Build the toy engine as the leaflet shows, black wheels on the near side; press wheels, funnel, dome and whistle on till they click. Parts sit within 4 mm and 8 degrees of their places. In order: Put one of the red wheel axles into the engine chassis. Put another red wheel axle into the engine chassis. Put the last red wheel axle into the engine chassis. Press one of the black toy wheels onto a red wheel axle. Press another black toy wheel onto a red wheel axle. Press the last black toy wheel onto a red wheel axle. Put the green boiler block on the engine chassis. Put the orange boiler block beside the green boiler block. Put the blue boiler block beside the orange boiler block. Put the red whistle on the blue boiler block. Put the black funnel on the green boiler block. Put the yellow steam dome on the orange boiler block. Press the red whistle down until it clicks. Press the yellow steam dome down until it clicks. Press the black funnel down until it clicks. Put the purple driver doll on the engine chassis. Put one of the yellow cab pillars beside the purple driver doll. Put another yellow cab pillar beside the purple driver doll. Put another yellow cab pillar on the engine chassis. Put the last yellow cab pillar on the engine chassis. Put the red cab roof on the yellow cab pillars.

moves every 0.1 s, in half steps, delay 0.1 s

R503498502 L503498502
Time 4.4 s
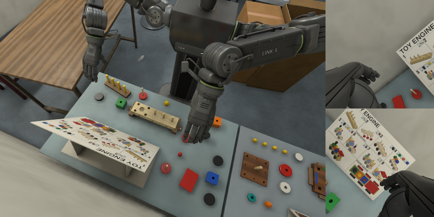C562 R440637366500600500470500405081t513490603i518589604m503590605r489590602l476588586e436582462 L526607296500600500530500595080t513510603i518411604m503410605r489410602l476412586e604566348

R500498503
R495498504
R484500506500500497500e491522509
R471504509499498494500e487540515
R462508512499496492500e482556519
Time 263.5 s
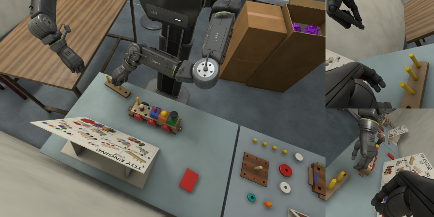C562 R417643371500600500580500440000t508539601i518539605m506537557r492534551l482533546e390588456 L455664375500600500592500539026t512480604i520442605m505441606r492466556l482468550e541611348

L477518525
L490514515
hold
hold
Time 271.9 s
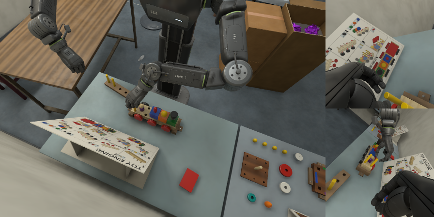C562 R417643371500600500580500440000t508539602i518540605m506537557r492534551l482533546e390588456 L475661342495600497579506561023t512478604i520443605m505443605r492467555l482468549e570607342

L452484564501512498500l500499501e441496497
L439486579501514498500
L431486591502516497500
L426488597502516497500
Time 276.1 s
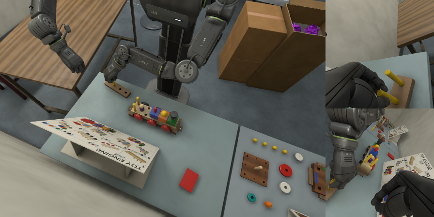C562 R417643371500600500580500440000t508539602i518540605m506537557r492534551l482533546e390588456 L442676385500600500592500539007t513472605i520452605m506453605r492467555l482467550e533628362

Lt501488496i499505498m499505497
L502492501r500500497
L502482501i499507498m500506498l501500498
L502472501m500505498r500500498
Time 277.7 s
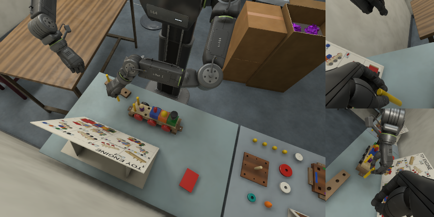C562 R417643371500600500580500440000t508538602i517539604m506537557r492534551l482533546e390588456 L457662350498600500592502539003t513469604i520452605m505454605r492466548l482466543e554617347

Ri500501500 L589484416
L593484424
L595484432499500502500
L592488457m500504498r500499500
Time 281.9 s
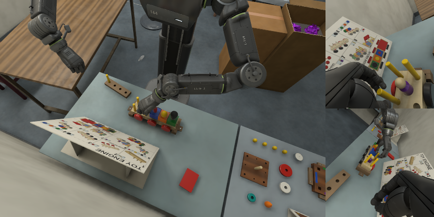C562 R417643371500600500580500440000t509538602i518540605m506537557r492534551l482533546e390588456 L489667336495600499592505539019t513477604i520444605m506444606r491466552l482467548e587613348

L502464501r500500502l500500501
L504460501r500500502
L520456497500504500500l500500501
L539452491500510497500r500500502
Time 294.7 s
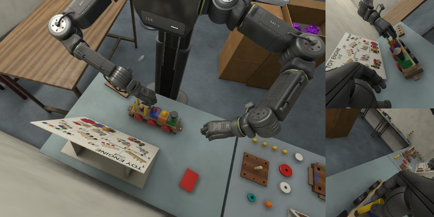C562 R492664346503600498599497488003t513531604i520546606m505548606r492536547l482535543e410609392 L554643302500600501599500487021t513477604i520444605m506444605r492466556l482467550e619588355

hold
R498500503497500500500
hold
hold
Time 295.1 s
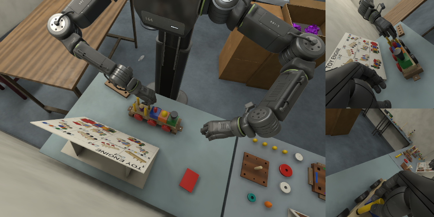C562 R492664346501600497599498488003t513531604i520546606m505548606r492536547l482535543e409608392 L554643302500600501599500487021t513477604i520444605m506444605r492466556l482467550e619588355

R500502503
R500504503500500503500
R500506503
hold
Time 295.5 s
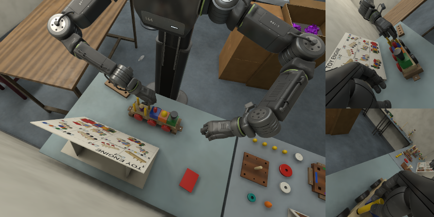C562 R492665346500600496599499488003t513531604i520546606m505548606r492536547l482535543e410609392 L554643302500600501599500487021t513477604i520444605m506444605r492466556l482467550e619588355

R498506503
R498506503
R498508503
R500510503
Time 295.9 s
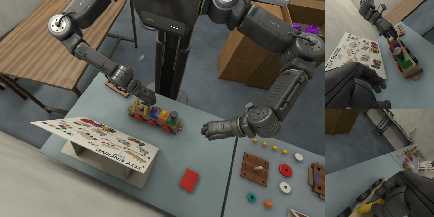C562 R492666346500600497599499488003t513531605i520546606m505548606r492536547l482535543e410609392 L554643302500600501599500487021t513477604i520444605m506444605r492466556l482467550e619588355

R500512503
R500512503
hold
hold
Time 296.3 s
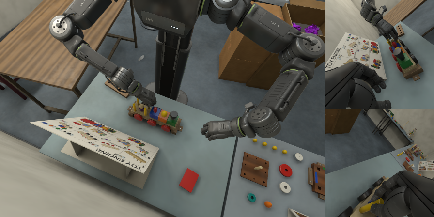C562 R492668346500600497599499488003t513531604i520546606m505548606r492536547l482535543e410610392 L554643302500600501599500487021t513477604i520444605m506444605r492466556l482467550e619588355

hold
Rt500506498i499497499m500496498
Rt500501500i500499500m500499500
Rt500499500i500501500m500501500
Rt500499500i500502500m500502500
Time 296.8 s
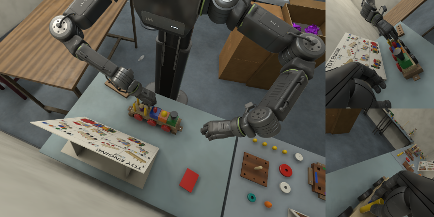C562 R492668346500600497599499488004t513530605i520546606m505548606r492536547l482535543e410610392 L554643302500600501599500487021t513477604i520444605m506444605r492466556l482467550e619588355

Rt500498500i500503500m500503500
Rt500498500i500503500m500503500
Rt500494500i500508500m500506500r500500502l500500502
Rt500495500i500506500r500499503l500499502
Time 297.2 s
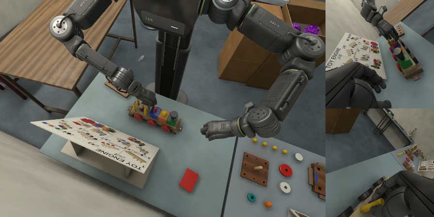C562 R492668346500600497599500488010t513527605i520549606m505551606r492536547l482535543e410610392 L554643302500600501599500487021t513477604i520444605m506444605r492466556l482467550e619588355

Rm500503500r500498504l501498505
Rt500499500r500500504l500499503
Rr500500503
Rr500500503l500500501
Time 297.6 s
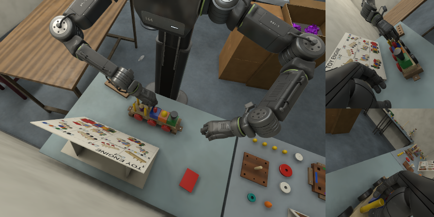C562 R492668346500600497599500488019t513523605i520555606m505555606r492534551l482533547e410610392 L554643302500600501599500487021t513477604i520444605m506444605r492466556l482467550e619588355

R499492502t500499500i500501500m500501500l500500501 L498502499500492500500t500506500i500494500m500494500
R499478502r500499503l501499503 L496508492500476503500t500512500i500488500m500489500
R498466503 L494514484501462506500t500516500i500484500m500484500
R498462503 L492518480501456506500t500518500i500482500m500482500
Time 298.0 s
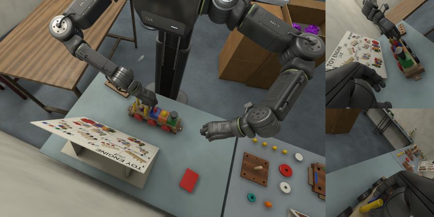C562 R492666346500600496599500488021t512523605i520556606m505556606r492534555l482533549e410609392 L554644301499600501600501495035t513484604i520436606m506436605r492466556l482467550e620588356

R488462504500504500500e486476502 L491518479501454506500t500516500i500484500m500484500
R467466506500508500500e475476514 L491520479501454506500
R443466508501514498500e459474534 L492520480501454506500t500506500
R421464510501518498500e448472549 L492518480501454506500
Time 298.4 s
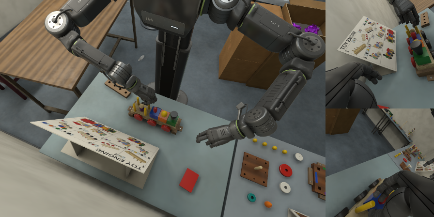C562 R489660347500600496599500485021t512522605i520556606m505556606r492534556l482532550e405605395 L552648296495600502597505524071t513502604i520418606m506419606r492466556l482467550e620588357

R406458512501520498500 L492518480501454506500
R396454512503524500500 L492518480501454506500
R390450513502524501500 L492520480501454506500
R389450515502526501500 L492518480501454506500
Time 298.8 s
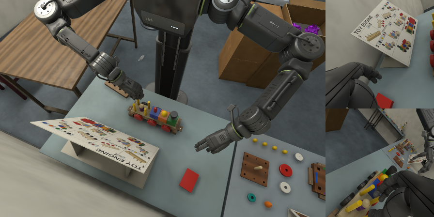C562 R474653348501600497596499474021t512522605i520556606m505556606r492534556l482532550e397600404 L551651293492600501588507547073t513504604i520418606m506418606r492466556l482467550e621589357

R389450515503526500500 L492520480501454506500
R389450512503526500500 L491520481501454506500
R390450513503524500500 L492520480501452506500
R394452511503524500500 L492518480501452506500
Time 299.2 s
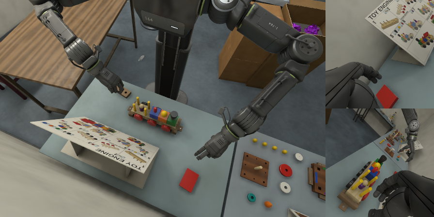C562 R452643350500600498590499457021t512522605i520556606m505556606r492534556l482532550e388593422 L549655288488599499568509573073t513504604i520418606m506418606r492466556l482467550e619591356

R401456511502522501500e483466559 L492518480501454506500
R413460509502520501500 L492520480501454506500
R424464510502518501500 L493520478501454506500
R437470509503516500500 L493520478501452506500
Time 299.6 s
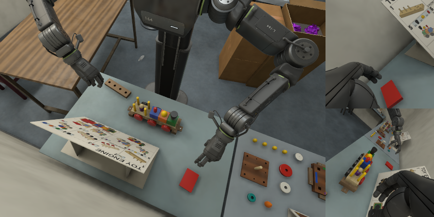C562 R435635352500600499583499445021t512522605i520556606m505556606r492534556l482532550e385588433 L548659284485599496544510589073t513504604i520418606m506418606r492466556l482467550e617594354

R455480508 L493520478501452506500
R475488504500506500500 L492520480501452506500
L493520478501452506500
L494522481501454506500e469528478
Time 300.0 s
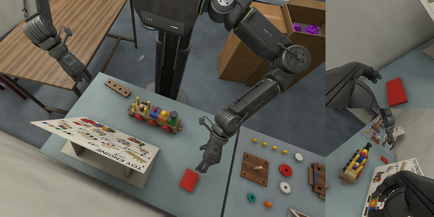C562 R427632353500600500580500440021t512522605i520556606m505556606r492534556l482532550e385587436 L547662280483598493520510598073t513504604i520418606m506418606r492466556l482467550e614598352

L493520478501454506500e467526477
L492522480501454506500e463528476
L492520480501454506500
L492522480501454506500
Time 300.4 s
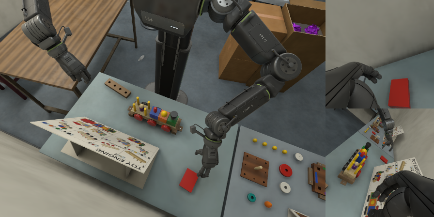C562 R427632353500600500580500440021t512522605i520556606m505556606r492534556l482532550e385587436 L545667275482598489487509599073t513504604i520418606m506418606r492466556l482467550e607604347

L494522481502454504500
L492522480502454504500
L492522480502454504500
L492522480501454506500
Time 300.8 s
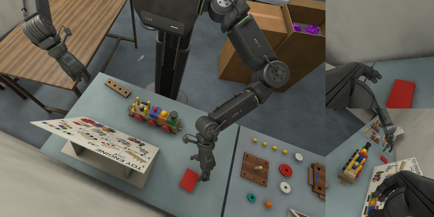C562 R427632353500600500580500440021t512522605i520556606m505556606r492534556l482532550e385587436 L544671271482597485459506591073t513504604i520418606m506418606r492466556l482467550e599610344

L492522480501454506500
L492524480501454506500
L492526480501454506500e436522479
L492526480502454504500
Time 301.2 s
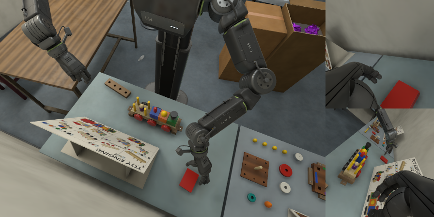C562 R427632353500600500580500440021t512522605i520556606m505556606r492534556l482532550e385587436 L542676267483597481435503576073t513504604i520418606m506418606r492466556l482467550e589615341

L493526483502456504500
L493528483502460504500
L495524487500470503500
L497514493499482502500
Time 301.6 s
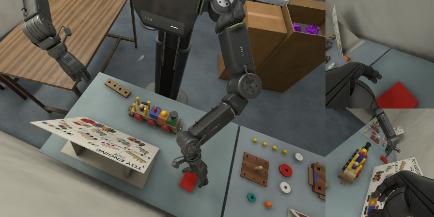C562 R427632353500600500580500440021t512522605i520556606m505556606r492534556l482532550e385587436 L541680264486597479419500558073t513504604i520418606m506418606r492466556l482467550e580618338

hold
hold
hold
hold
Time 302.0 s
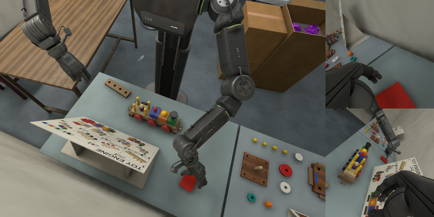C562 R427632353500600500580500440021t512522605i520556606m505556606r492534556l482532550e385587436 L541682262487597478414500551073t513504604i520418606m506418606r492466556l482467550e576619338

L500512503
L500526503
L502536504
L500536503
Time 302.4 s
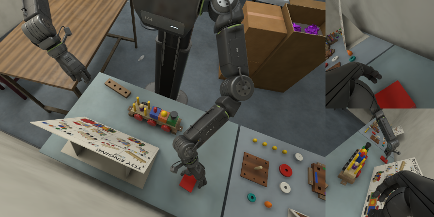C562 R427632353500600500580500440021t512522605i520556606m505556606r492534556l482532550e385587436 L541684262487597478414500551073t513504604i520418606m506418606r492466556l482467550e576620338

L502532504
L499526504
L499514504
hold
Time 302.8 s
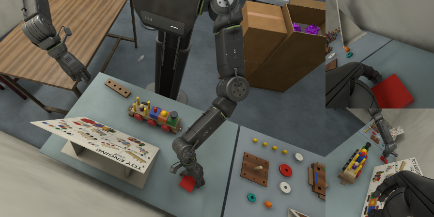C562 R427632353500600500580500440021t512522605i520556606m505556606r492534556l482532550e385587436 L540691263487597478414500551073t513504604i520418606m506418605r492466556l482467550e573622339

hold
Lt500497500i500502500m499503500
Lt500495500i500504500m499505500
Lt500495500
L502500501t500495500i500504500m500505500
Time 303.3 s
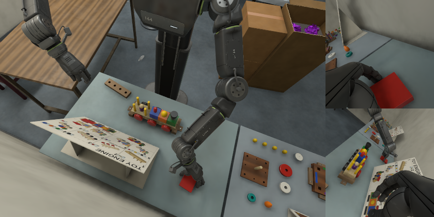C562 R427632353500600500580500440021t512522605i520556606m505556606r492534556l482532550e385587436 L540691263487597478414500551068t513500604i520421606m506419605r492466556l482467550e572622339

Lt500495500i500504500m500505500
Lt500495500m500505500
Lt500495500i500504500m500505500
Lt500495500i500504500m500505501
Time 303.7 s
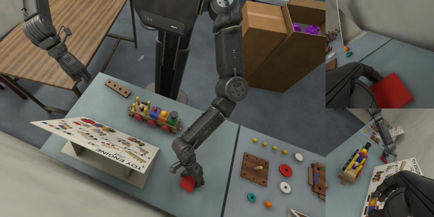C562 R427632353500600500580500440021t512522605i520556606m505556606r492534556l482532550e385587436 L541691263487597478414500551059t513495604i520425606m506422605r492466556l482467550e572622339

Lt499500500i500499500m499505501
Lt500501500m499505500
hold
Lm500505500
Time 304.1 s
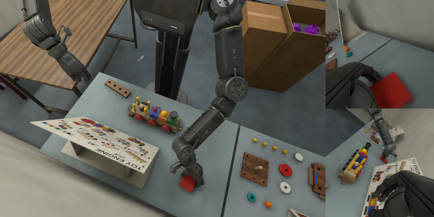C562 R427632353500600500580500440021t512522605i520556606m505556606r492534556l482532550e385587436 L541691263487597478414500551058t513495604i520424606m506425605r492466556l482467550e572622339

Lt500491500i499503500m500503500r500500499
Lt500483499i499507500m500506500r500500497l500500498
Lt501476497i499510500m500510499
L502494501t501479497
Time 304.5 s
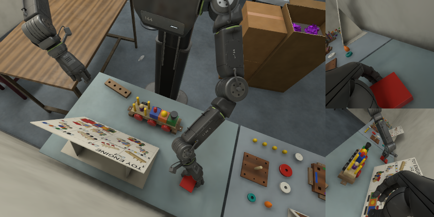C562 R427632353500600500580500440021t512522605i520556606m505556606r492534556l482532550e385587436 L540691263487597478414500551054t512492604i520425606m506425605r492466554l482467548e572622339

L500484503t501478497i499512500m499513499r500500498l501500498
L498466506500504500500m499513498r500500498
L492448514500510500500r500500498l500500498e532478493
L484430526500520500500r500500498l500500498
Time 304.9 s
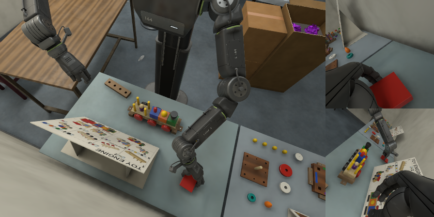C562 R427632353500600500580500440021t512522605i520556606m505556606r492534556l482532550e385587436 L540686264486597478416500554053t512492605i519426606m505426605r492466552l483467546e576621339

L475418539500530500500
L462420557502538501500r500500498l500500498e559462500
L451428573502544501500e553448494
L440442588502546501500e541444490
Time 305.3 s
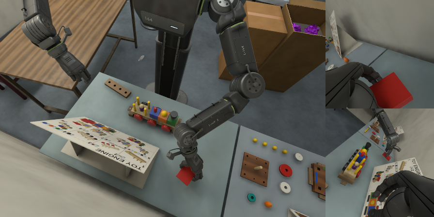C562 R427632353500600500580500440021t512522605i520556606m505556606r492534556l482532550e385587436 L533673272482597481429500570053t512492605i519426606m505426605r492466549l482467544e587614339

L435452596502546501500r500499498l500499499e528444488
L430462602502544501500e515450486
L429466604502544501500e500454483
L428470606503544500500e491460481
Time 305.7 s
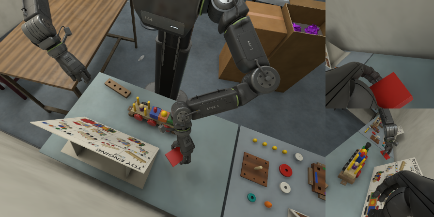C562 R427632353500600500580500440021t512522605i520556606m505556606r492534556l482532550e385587436 L521665290477596486450500587053t512492605i519426606m505426605r492465548l482466543e590604336

L428474606503544500500e481460479
L428476606502544501500e470460476
L428478606502544501500e460460474
L426478607500544500500e450468474
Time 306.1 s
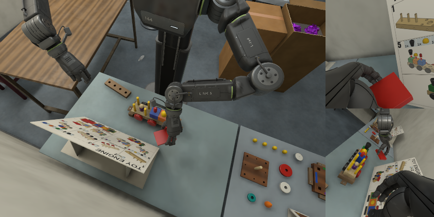C562 R427632353500600500580500440021t512522605i520556606m505556606r492534556l482532550e385587436 L510661306475596492472500596053t512492605i519426606m505426605r492465548l482466543e588599334

L425478606500544500500e442470474
L426478604502546501500e431456473
L428480601503546500500e419442472
L434484593503546500500e419438477
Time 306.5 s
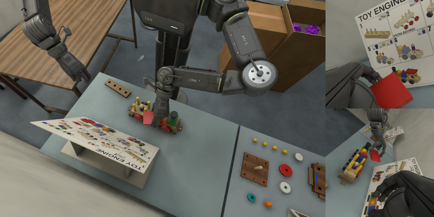C562 R427632353500600500580500440021t512522605i520556606m505556606r492534556l482532550e385587436 L496657325474596499499500600053t512492605i519426606m505426605r492465548l482466543e578593329

L443488584501546498500e427454485
L453498570500544500500t500478497i500511500r500499499l500499499e447474492
L462508557500540500500e461494497
L476520537502530501500e478508499
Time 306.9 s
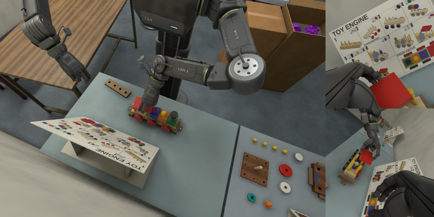C562 R427632353500600500580500440021t512522605i520556606m505556606r492534556l482532550e385587436 L485657341476597507529500596053t512492605i520426606m505426605r492465547l482465543e563585326

L487526522502518501500e484516501
L496520509
L499510504
hold
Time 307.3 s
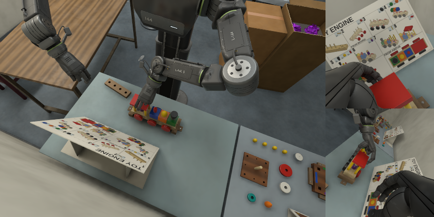C562 R427632353500600500580500440021t512522605i520556606m505556606r492534556l482532550e385587436 L483660344476597510537500593053t512492605i520426606m505426605r492465547l482465542e561587326

hold
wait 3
L504498501
hold
L504498501
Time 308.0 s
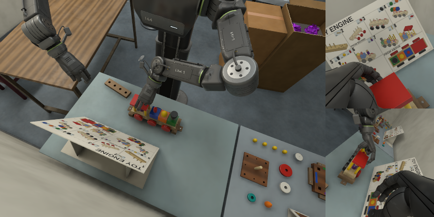C562 R427632353500600500580500440021t512522605i520556606m505556606r492534556l482532550e385587436 L483660344476597510537500593053t512492605i520426606m505426605r492465547l482465542e562587326

hold
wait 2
L504500505499502502500
L505502506
L505504506
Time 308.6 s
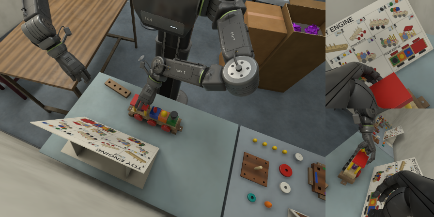C562 R427632353500600500580500440021t512522605i520556606m505556606r492534556l482532550e385587436 L484660344475596510537500593053t512492605i520426606m505426605r492465547l482465542e562587326

L504506505
L503506502
L502506501
L502506501
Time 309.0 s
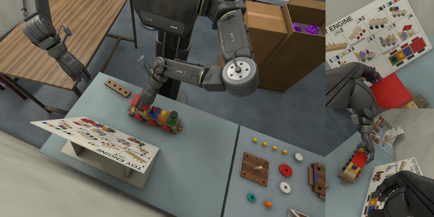C562 R427632353500600500580500440021t512522605i520556606m505556606r492534556l482532550e385587436 L484662344475596510537500593053t512492605i520426606m505426605r492465547l482465542e562588326

L502508501
L503508502
L503508502
hold
